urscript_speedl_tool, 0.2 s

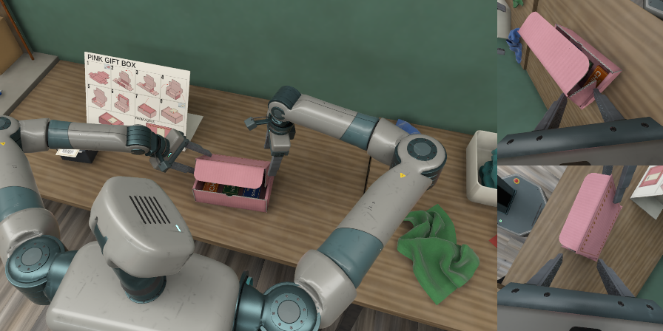R 35 976 787, -13 98 12, -9 -13 99, 86. L -191 1066 852, 57 77 29, -63 63 -45, 67. Base. Camera 1972, -2 79 62, 100 3 0

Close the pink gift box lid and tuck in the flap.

speedl(in_tool([0.154, 0.028, 0.039, 0.48, -0.18, 0.47]), a=5) # right
rq_move(84) # right
speedl(in_tool([-0.001, 0.001, -0.001, 0.00, 0.00, 0.00]), a=5) # left
rq_move(123) # left
set_base([0.000, 0.000, 0.00])
